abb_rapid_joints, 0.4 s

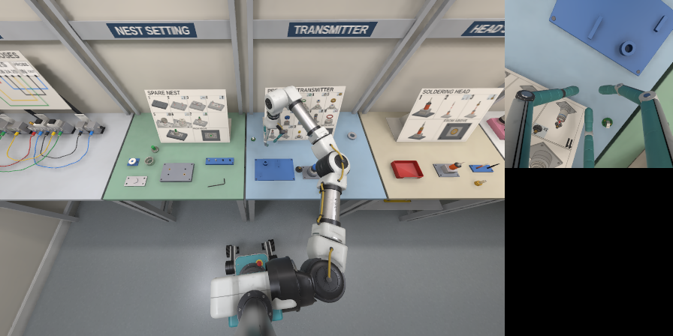R joints 94 28 -72 54 -101 103 121, 709 -177 929, -1 1 -100, 11 99 0, 39, tips 0 -26 199, 23 13 200, -23 13 199. Torso joints 271. Base. Camera 134 -15 1774, 44 -5 -90, -11 -99 0
MoveAbsJ [93.9,27.6,-72.4,54.2,-101.2,102.6,121.4], vmax, fine, tool0;
g_MoveTo 39.5;
Set_thumb [0.0,-26.1,199.3];
Set_index [22.9,12.9,199.6];
Set_middle [-22.7,12.8,199.1];
Set_torso [270.5];
Set_base [0.0,0.0,0.0];

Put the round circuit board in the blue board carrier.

MoveAbsJ [96.2,6.5,-73.8,21.1,-105.4,95.6,115.0], vmax, fine, tool0;
g_MoveTo 39.3;
Set_thumb [0.0,-25.6,199.2];
Set_index [22.7,12.7,199.5];
Set_middle [-22.8,12.8,199.1];
